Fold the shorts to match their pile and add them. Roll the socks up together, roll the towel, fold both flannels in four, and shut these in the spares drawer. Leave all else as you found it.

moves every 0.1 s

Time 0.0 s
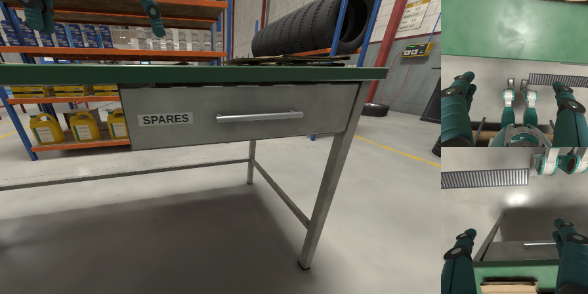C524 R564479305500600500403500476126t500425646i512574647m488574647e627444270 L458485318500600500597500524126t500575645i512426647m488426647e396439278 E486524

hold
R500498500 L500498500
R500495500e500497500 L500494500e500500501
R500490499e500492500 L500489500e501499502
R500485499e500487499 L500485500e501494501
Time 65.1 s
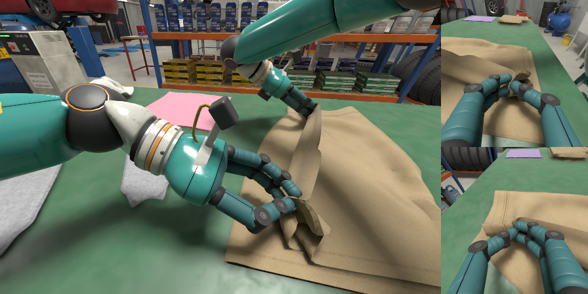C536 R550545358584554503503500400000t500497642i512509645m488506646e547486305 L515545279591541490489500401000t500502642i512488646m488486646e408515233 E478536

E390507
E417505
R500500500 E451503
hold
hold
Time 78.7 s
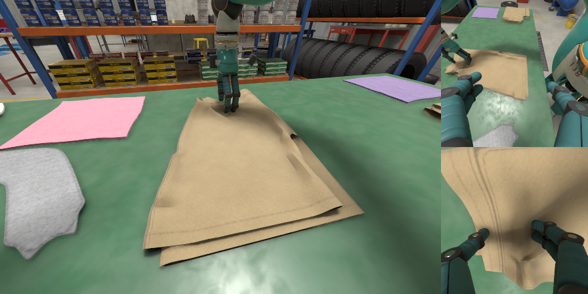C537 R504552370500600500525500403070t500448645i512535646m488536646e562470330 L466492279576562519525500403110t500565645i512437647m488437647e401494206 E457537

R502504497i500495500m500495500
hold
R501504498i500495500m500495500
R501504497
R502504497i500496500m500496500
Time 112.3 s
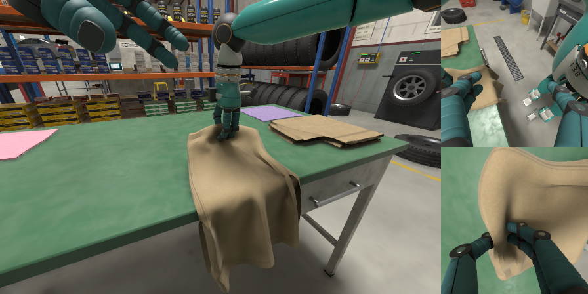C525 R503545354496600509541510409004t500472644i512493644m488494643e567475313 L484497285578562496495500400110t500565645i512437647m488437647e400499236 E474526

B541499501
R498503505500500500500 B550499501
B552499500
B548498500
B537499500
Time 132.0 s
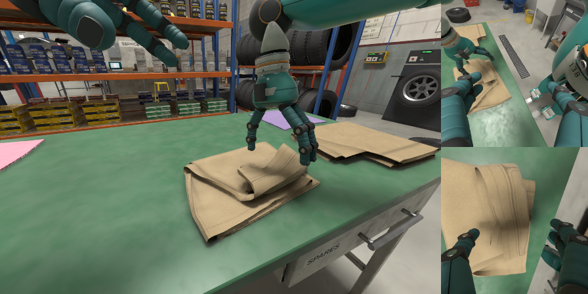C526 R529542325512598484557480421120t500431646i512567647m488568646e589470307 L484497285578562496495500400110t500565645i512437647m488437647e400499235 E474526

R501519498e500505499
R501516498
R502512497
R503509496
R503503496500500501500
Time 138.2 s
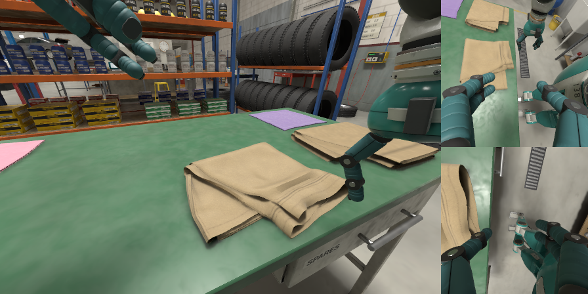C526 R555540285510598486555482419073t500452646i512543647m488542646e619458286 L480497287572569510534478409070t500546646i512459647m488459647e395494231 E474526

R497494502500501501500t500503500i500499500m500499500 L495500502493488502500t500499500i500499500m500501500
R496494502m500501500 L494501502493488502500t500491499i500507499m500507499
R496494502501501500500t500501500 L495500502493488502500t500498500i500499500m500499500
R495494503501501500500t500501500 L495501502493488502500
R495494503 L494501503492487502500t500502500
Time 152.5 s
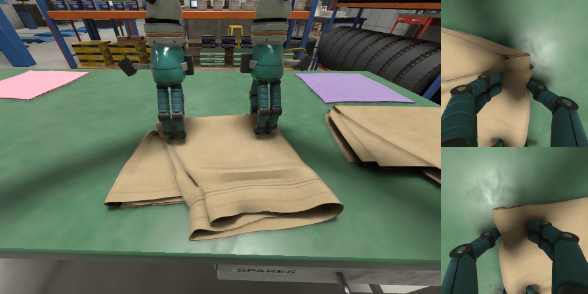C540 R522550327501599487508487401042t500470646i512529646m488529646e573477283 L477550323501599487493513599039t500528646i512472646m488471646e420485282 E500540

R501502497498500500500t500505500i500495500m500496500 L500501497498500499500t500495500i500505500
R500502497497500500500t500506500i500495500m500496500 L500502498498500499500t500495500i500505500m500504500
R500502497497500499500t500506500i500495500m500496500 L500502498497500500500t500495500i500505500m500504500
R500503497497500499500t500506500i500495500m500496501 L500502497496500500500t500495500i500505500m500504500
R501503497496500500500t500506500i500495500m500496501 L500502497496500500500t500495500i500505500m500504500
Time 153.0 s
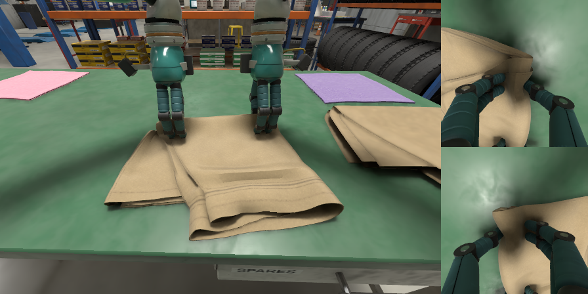C540 R522550326501598483507483402032t500475646i512524647m488525647e571478284 L477550321502598482493518598029t500523646i512477647m488476646e421485282 E500540

R501503496495500500500t500506500i500495500m500495500 L500502497496500500500t500495500i500505500m500504500
Rt500506500i500494500m500494500 L500502497497500500500t500495500i500505500m500504500
R500503497498500499500t500506500i500494500m500494500 L500502498498500500500t500494500i500505500m500504500
Rt500502500i500494500m500494500 Lt500494500i500506500m500505500
Rt500501499i500493499m500493499 Lt500494499i500506499
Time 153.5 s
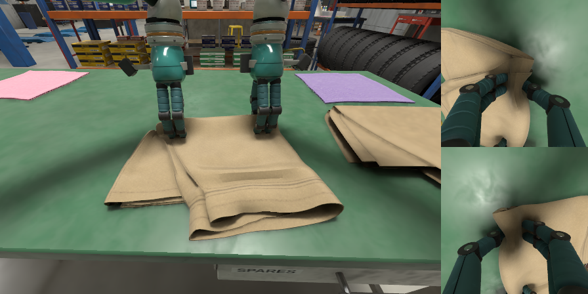C540 R522549325502598479507479403025t500479646i512520648m488521647e570478284 L477550321502598479493521597020t500518646i512481647m488480647e422485282 E500540

R501503499499500500500i500493499m500493499 Lt500499499i500507499m500505500
Ri500492499m500493499 Li500507499m500505500
Rm500493499 Li500507499m500506499
Rt500505498i500495498m500496498 Li500507499m500506500
Rt500515495i500488495m500489496 Lt500499500i500502499m500506500
Rt500523491i500482492m500483493 Lm500506500
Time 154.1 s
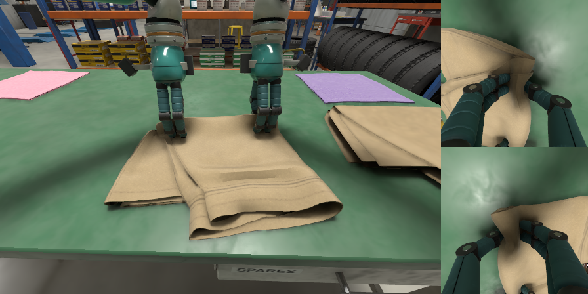C540 R522549325502598478508478403017t500482644i512516646m488515646e570478284 L477550320502598478493522597019t500520646i512484648m488484648e422485282 E500540

Rt500524490i500481492m500482493 Lm500507499
R501503501i500483493m500484494 Lt500494498i500507498m500506498
Ri500483493m500484494 Lt500485494i500514495m500513494
Lt500477489i500520492m500519491
Lt500478490i500519492m500519492
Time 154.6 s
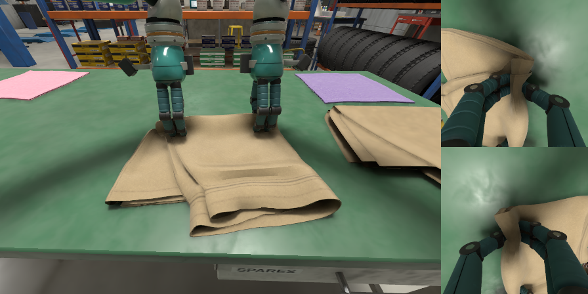C540 R522549325502598478508478403010t500486643i512513646m488514645e570478284 L477550320502598478493522597008t500514643i512488646m488488646e422485282 E500540

Rt500517492
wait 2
R501498499 L499498499
R501493497502500500500 L499493497501500500500
R501489497m500484494 L500489497502500500500
R501487496502500500500t500517492 L500486496502500501500
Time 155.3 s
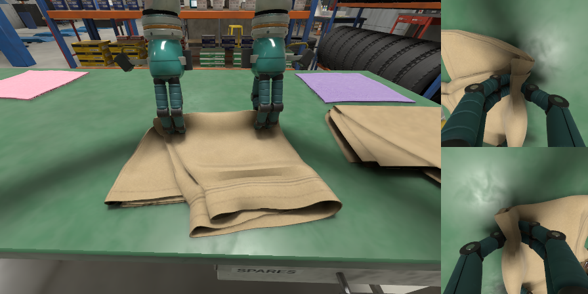C540 R522546323502598480508480402008t500487643i512512645m488513645e572476284 L477546319502598480493520598007t500513643i512489646m488489646e420484282 E500540

R500486495502500500500i500484494 L500486495502500501500
R500486494502501500500e508489499 L500486495
R500486494m500484493e509488499 L500485495502500500500
R500485494502500500500t500518492i500484493 L500485495502500500500
R500486493502500500500 L500486494501500500500
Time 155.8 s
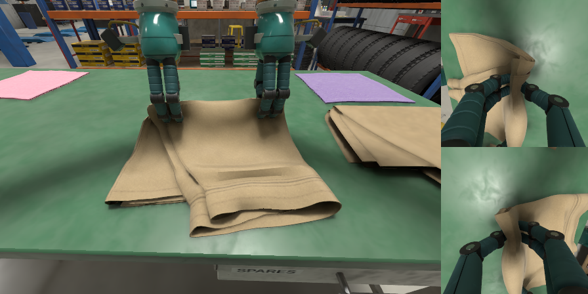C540 R522538320502599484507484402008t500486643i512511646m488512646e578471283 L477538316501599484493516598007t500513643i512489646m488489646e416480282 E500540

R500484493502500501500 L500483493502500500500
R501484492502500501500 L500484492502500500500m500517492
R501484491502500500500t500519491 L500485492502500500500
R500484490 L500484491502500500500
R500485490501501500500 L500484490502500500500
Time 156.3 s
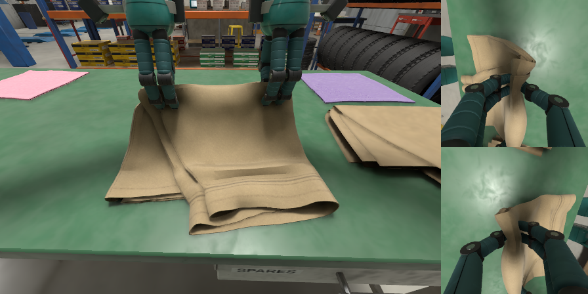C540 R522529316501599488507488401008t500487644i512511646m488512646e583466282 L477529312501599488493512599007t500514644i512489646m488489646e412475281 E500540

R500484489502501500500 L500484489502501500500
R501484488502500500500 L500484488502501500500
R501484487502500500500 L500484488502500500500t500481491
R501484487502501500500 L500484488502500500500
R500483488502501500500 L500483488502501501500
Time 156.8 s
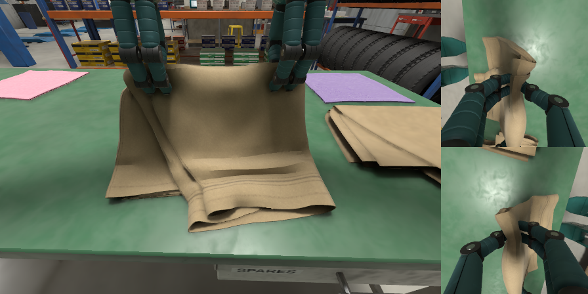C540 R522520309501600493506493400008t500487644i512511646m488512646e588461280 L477520306501600493494507600007t500514644i512490646m488489646e409471280 E500540

R501483488502500500500e507487496 L500483488502501501500
R501483488502500500500 L501483489502500500500
R501483488502501500500 L500483490502500500500
R500483489502501501500 L500483490502501500500e496486499
R500483490502500501500 L500482491502501500500e496479499
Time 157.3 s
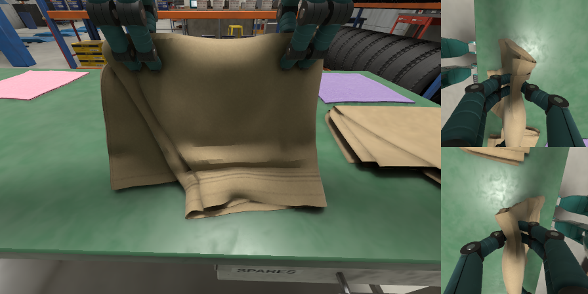C540 R522511302500600497505497400008t500487644i512511646m488512646e591455278 L477511300500600498495502600007t500514644i512490646m488489646e407465280 E500540

R501482491502500500500 L500482493502501500500e497481499
R501482492503501500500 L500482494502500500500
R500482493503501500500 L500482494502501500500
R500481493502501500500i500484493 L500481495503501500500
R500482494502501500500 L500482495503501500500
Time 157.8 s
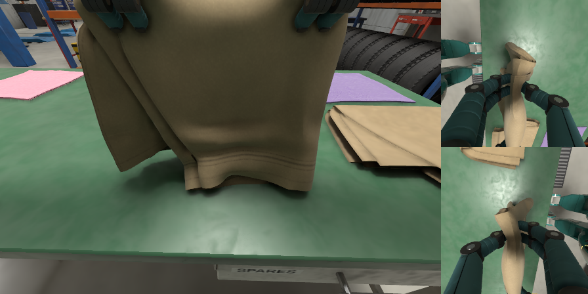C540 R522500298500600503504503400008t500487644i512511646m488512646e593449277 L477500296500600503496497600007t500514644i512490646m488489646e406457279 E500540

R500482494503501500500 L500482495502501500500e499482497
R500482494m500483493 L500482496502501500500e498477496
R500482495502501500500 L500482496503501500500e499480496
R500483495502501500500 L500483496
R500482495503501500500 L500482497502501500500
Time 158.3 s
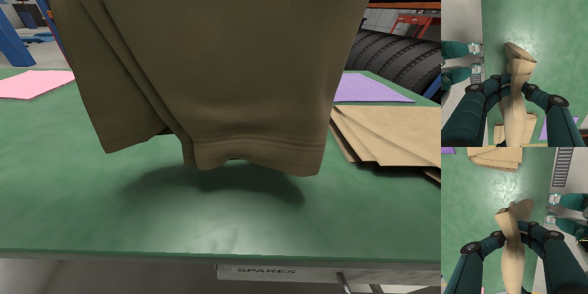C540 R522490295500600507502507400008t500486644i512511646m488511646e594443275 L477490294500600507498493600007t500514644i512490646m488489646e405447278 E500540

R500483496i500484493 L500483497503501500500
R500483496502501500500 L500483497
R500484497502501500500e500487495 L499484498502500501500e500484495
R500485497502501500500e500488495 L499484499502501501500e499479493
R500485497502501500500 L500485498502501500500e499483494
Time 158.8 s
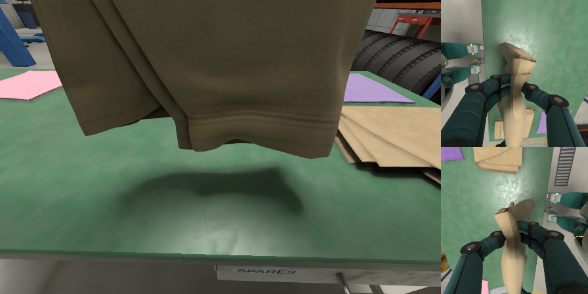C540 R522482293500599512500512401008t500486644i512510646m488511646e594437273 L477481293500599512500488599007t500514644i512490646m488490646e405440275 E500540

R501487498502500500500 L500487498502501500500i500517493
R501486499502500500500 L500487499502501500500
R500487498502501500500 L500487500
R500492498 L500492500501500500500
hold
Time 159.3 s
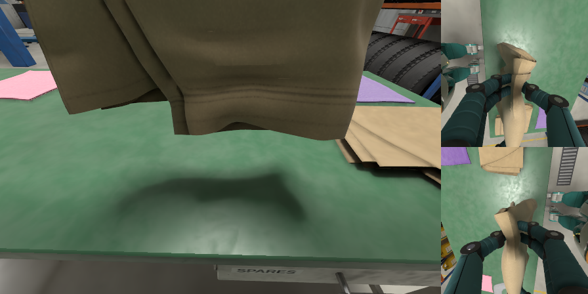C540 R522475292500599515499515401008t500486644i512510646m488511646e593434272 L477475292500599515501485599007t500514644i512490646m488490646e405436274 E500540

hold
hold
hold
E500486
E500461
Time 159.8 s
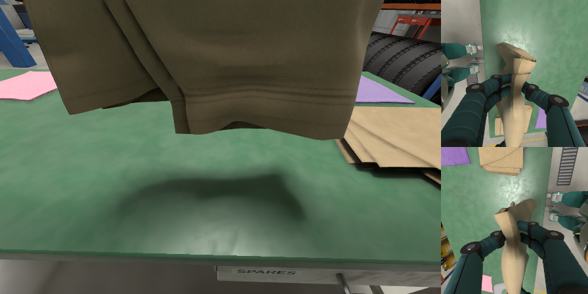C539 R522475292500599515499515401008t500486644i512510646m488511646e593434272 L477475292500599515501485599007t500514644i512490646m488490646e406436274 E500539

E500435
E500425
E500439
hold
hold
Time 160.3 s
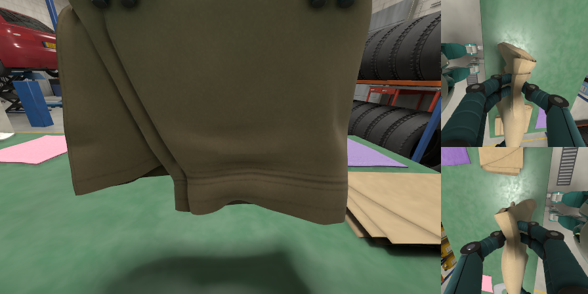C521 R522484291500599515499515401008t500486644i512510646m488511646e593443270 L477484291500599515501485599007t500514644i512490646m488490646e405445273 E500521

hold
hold
hold
hold
hold
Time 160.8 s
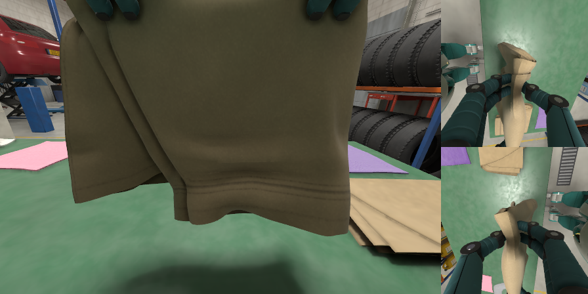C520 R522485291500599515499515401008t500486644i512510646m488511646e593443270 L477485291500599515501485599007t500514644i512490646m488490646e405445273 E500520

hold
hold
hold
hold
hold
B500498500
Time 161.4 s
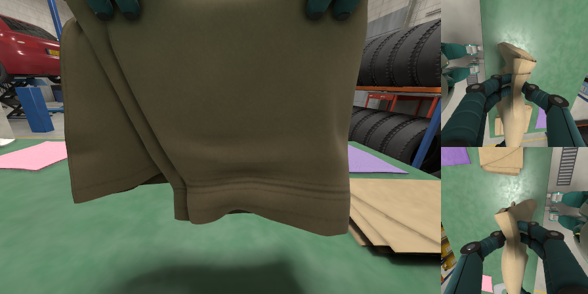C520 R522485291500599515499515401008t500486644i512510646m488511646e593443270 L477485291500599515501485599007t500514644i512490646m488490646e405445273 E500520

B500494500
B499490500
B499487500
B499484500
B499481500
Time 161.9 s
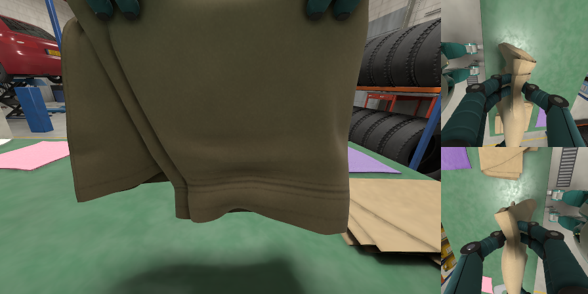C520 R522485291500599515499515401008t500486644i512510646m488511646e593443270 L477485291500599515501485599007t500514644i512490646m488490646e405445273 E500520

B498478499
R501500500 B498476499
B498473500
B498471500
B498469500
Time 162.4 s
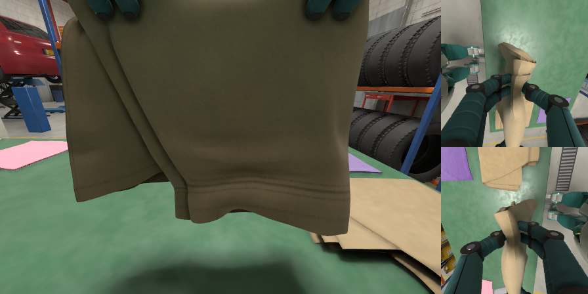C520 R522485291500599515499515401008t500486644i512510646m488511646e593443270 L477485291500599515501485599007t500514644i512490646m488490646e406445273 E500520

B498467499
B498465499
B498464500
B497463500
Li500517492 B497462500
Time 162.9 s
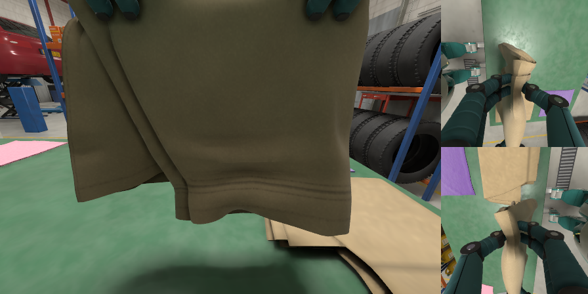C520 R522485291500599515499515401008t500486644i512510646m488511646e593443270 L477485291500599515501485599007t500514644i512490646m488490646e405445272 E500520

B497462499
B498462499
B498462500
B497463500
B497463499
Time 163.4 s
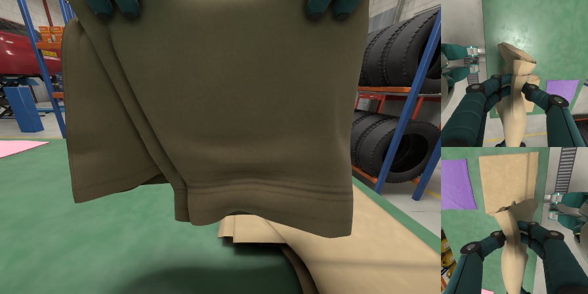C520 R522485291500599515499515401008t500486644i512510646m488511646e593443270 L477485291500599515501485599007t500514644i512490646m488490646e405445272 E500520

B498464499
B498466500
B498468500
B498470500
B498472500
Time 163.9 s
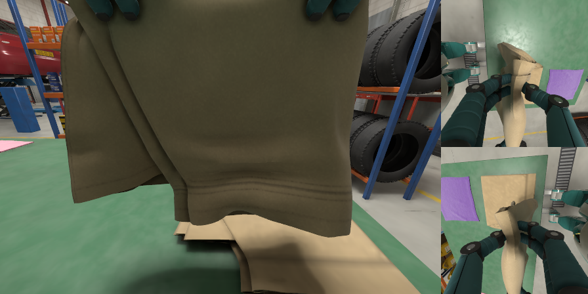C520 R522485291500599515499515401008t500486644i512510646m488511646e593443270 L477485291500599515501485599007t500514644i512490646m488490646e405445272 E500520

B498474499
B498477499
B499480500
B499482500
B499485500
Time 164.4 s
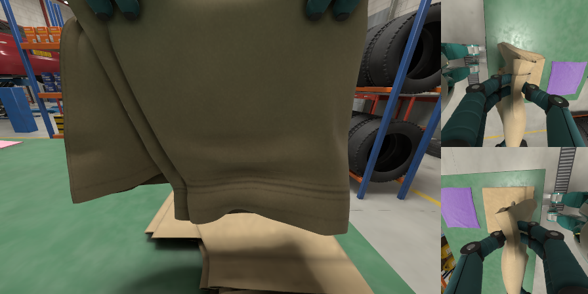C520 R522485291500599515499515401008t500486644i512510646m488511646e593443270 L477485291500599515501485599007t500514644i512490646m488490646e405445272 E500520

B499489500
B499493500
B500496500
hold
hold
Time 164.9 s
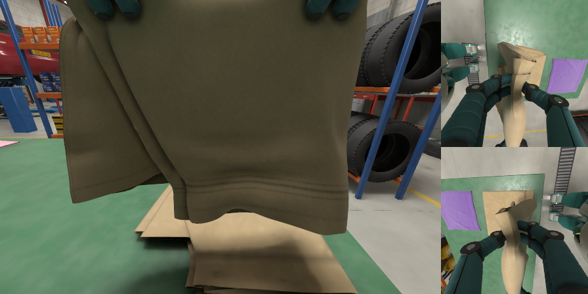C520 R522485291500599515499515401008t500486644i512510646m488511646e593443270 L477485291500599515501485599007t500514644i512490646m488490646e405445273 E500520

hold
hold
hold
R500500500 L500500500 E500502
E500518
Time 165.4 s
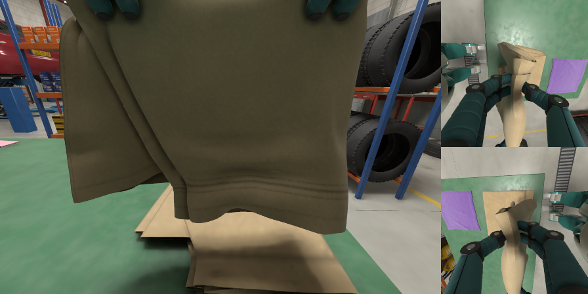C520 R522485291500599515499515401008t500486644i512510646m488511646e593443270 L477485291500599515501485599007t500514644i512490646m488490646e405445273 E500520

E500546
E500572
E500582
E500569
hold
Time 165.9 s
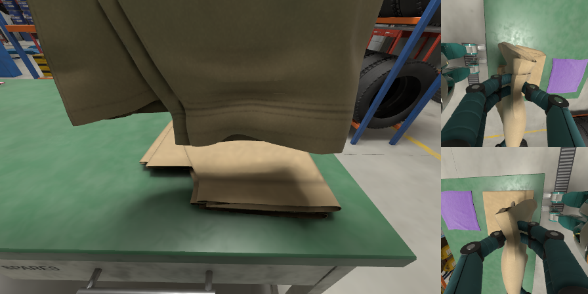C539 R522476292500599515499515401008t500486644i512510646m488511646e593434272 L477476292500599515501485599007t500514644i512490646m488490646e405436274 E500539

hold
hold
hold
hold
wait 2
R505501497 L504501498
